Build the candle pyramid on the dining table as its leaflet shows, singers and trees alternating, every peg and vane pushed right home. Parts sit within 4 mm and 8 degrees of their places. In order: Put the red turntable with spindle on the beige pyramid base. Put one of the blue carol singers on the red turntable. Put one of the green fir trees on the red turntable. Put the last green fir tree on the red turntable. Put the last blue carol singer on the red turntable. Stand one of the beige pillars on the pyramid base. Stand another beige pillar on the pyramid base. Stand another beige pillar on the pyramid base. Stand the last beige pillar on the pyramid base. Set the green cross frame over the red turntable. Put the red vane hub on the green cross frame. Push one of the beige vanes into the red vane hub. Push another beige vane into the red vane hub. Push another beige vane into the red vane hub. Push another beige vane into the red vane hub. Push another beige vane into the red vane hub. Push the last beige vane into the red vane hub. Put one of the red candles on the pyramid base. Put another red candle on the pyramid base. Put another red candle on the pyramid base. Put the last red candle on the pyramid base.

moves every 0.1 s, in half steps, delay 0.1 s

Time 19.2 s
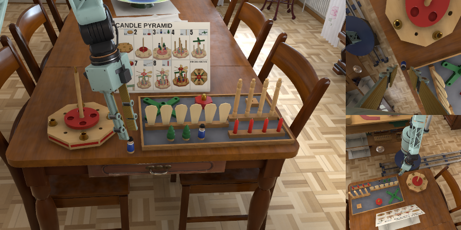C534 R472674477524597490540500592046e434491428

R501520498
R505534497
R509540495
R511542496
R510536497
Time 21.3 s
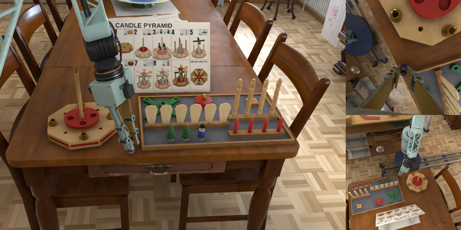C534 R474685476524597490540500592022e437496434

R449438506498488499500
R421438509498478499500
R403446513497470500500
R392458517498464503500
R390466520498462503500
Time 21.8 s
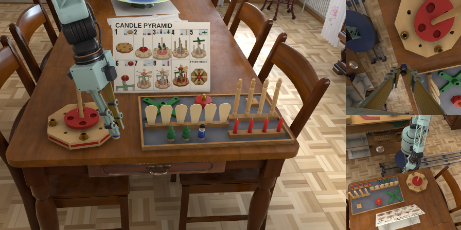C534 R456670478527596495522499597022e420485423

R389474524499462504500
R387476530499462504500
R391482541499462504500
R395488552498464506500
R414502567498468506500
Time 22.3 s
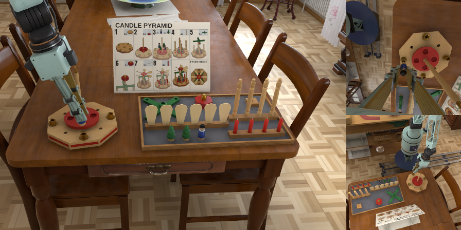C534 R431663484528596502492500600022e406482419

R436514577499474504500
R469528578502484504500
R495538567502492504500
R508540545
R509534525
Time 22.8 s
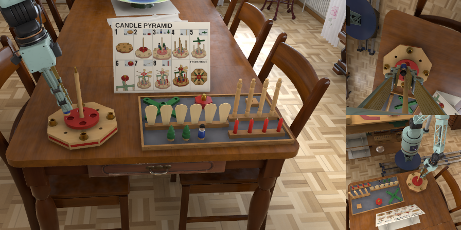C534 R417667501526597505473502596022e399489429

R505518507
hold
hold
R502500501
R502502501500500500500
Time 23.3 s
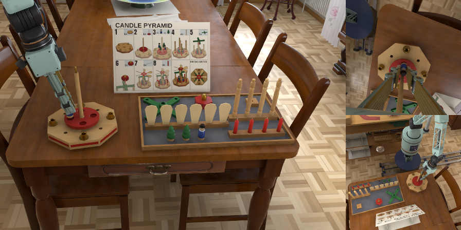C534 R418671504525597507473500596022e400491433

hold
hold
R501504498502500501500
R501510498
R500516500
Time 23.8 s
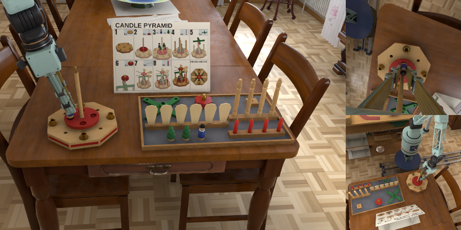C534 R418672504524597507473500596022e401491433

R499516502
R500512500
R500510500
R500504500
hold
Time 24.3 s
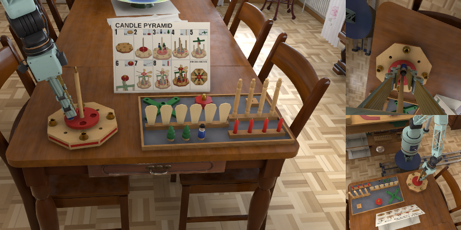C534 R418675504524597507473500596022e401493435

hold
R500502500500500500518
hold
hold
hold
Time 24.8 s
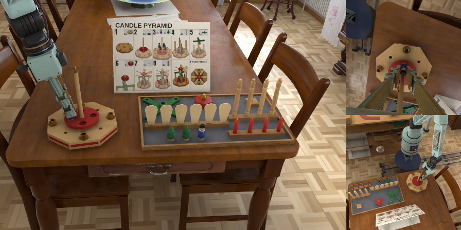C534 R418675504524597507473500596026e401493435

hold
hold
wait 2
R496482499
R491464498
R487444494
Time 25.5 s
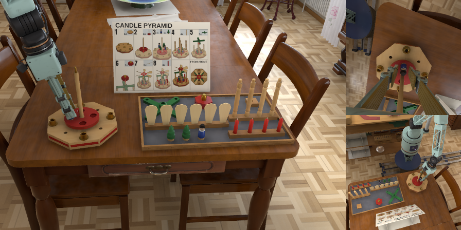C534 R417672504524597507473499596040e400491433

R486438489
R492436465
R502442443500500500507
R530456424
R557470418497502500500
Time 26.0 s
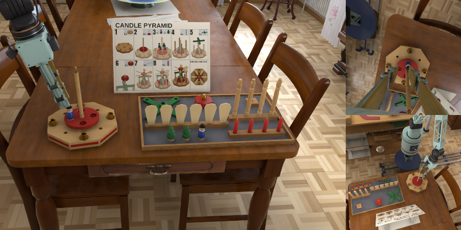C534 R418657493524597509472498596047e401480416

R588486432497506500500
R604496455497508500500
R617504478496508499500
R620508493497508498500
R621508502498510496500
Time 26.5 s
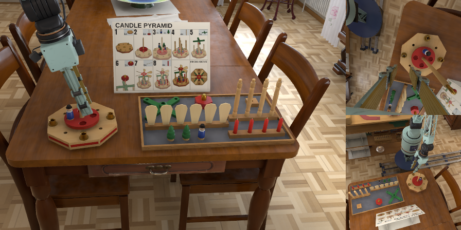C534 R441655483523597507476498597047e412477409

R621510509498510496500
R620512513498508496500
R620514516499508494500
R620516516499508494500
R619518518499508494500
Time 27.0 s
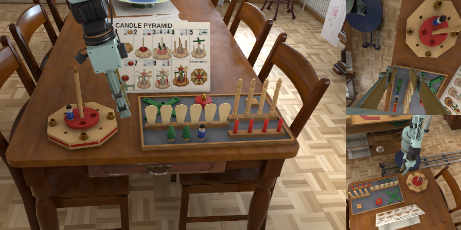C534 R471658486523597504484500599047e428481414

R620524516502506494500
R616530515502506494500
R605540512
R588546511
R561542507
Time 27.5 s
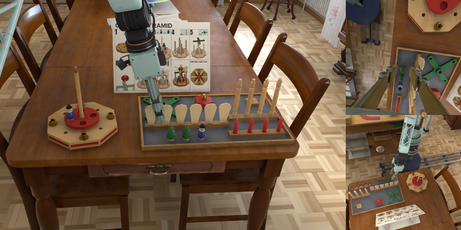C534 R501667490523597502488500599047e449492423

R532534505
R512518502
hold
hold
hold
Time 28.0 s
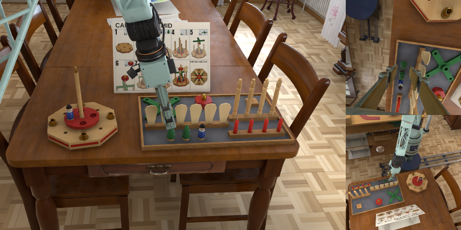C534 R506671491525597503488500599047e452495426

R502510501
R502520501500500497500
R506532502
R509538502
R512540502
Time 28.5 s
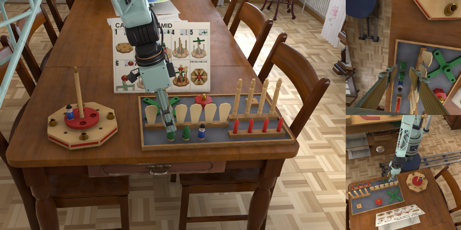C534 R507677491526596503488500599047e454498430

R510536500
R506524499
R504516501
R502506501
hold
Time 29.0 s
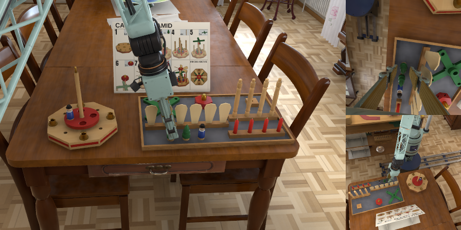C534 R508683491526596503488500599047e456502433

hold
R500500500500500500466
hold
hold
hold
hold
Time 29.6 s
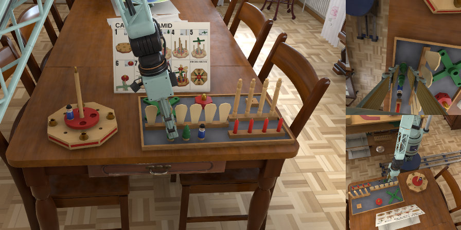C534 R508683492526596503488500599024e456502433

hold
hold
hold
R500486500
R496468499500502500500
R478444495500504500500
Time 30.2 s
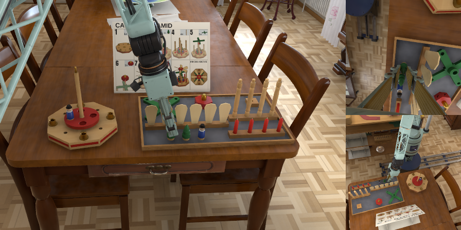C534 R508680491526596503489500599023e455500432

R459430493500508500500
R433426498497516500500
R415436507499522502500
R406450522496528502500
R403458535498530503500
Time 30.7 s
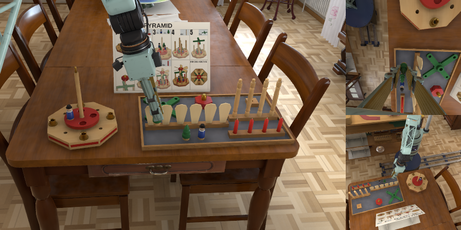C534 R493665491528596501501499600023e444491424

R401470547498532503500
R404478554499532502500
R406486563499532502500
R408492568499532504500
R408498570500532503500
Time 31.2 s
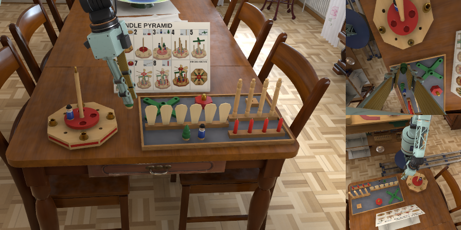C534 R466657506526596491532500595023e426492432

R408502570500532503500
R408508570502532501500
R409512566503532502500
R404518554503532502500
R402522537502528504500
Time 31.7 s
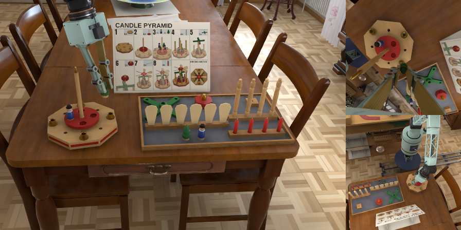C534 R442659522523596484558499581023e415502445

R411528509502522504500
R428532481503516502500
R449536467503512502500
R466534465
R481532475499504504500
